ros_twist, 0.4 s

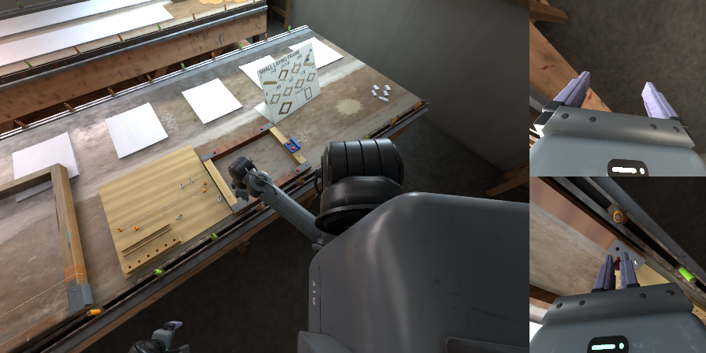R 287 -401 883, 0 0 -100, 3 100 0, 14. L 462 128 783, 0 0 -100, 0 100 0, 94. Base. Head -83 60. Camera 168 -66 1653, 6 -49 -87, -99 -12 0

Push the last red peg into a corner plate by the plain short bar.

right_twist: {linear: {x: -0.018, y: 0.003, z: -0.031}, angular: {x: 0.00, y: 0.01, z: -0.06}}
right_gripper: {position: 0.007}
left_twist: {linear: {x: 0.000, y: 0.000, z: 0.000}, angular: {x: 0.00, y: 0.00, z: 0.00}}
left_gripper: {position: 0.094}
cmd_vel: {linear: {x: 0.000, y: 0.000}, angular: {z: 0.000}}
head: {pan: 0.00, tilt: 0.00}
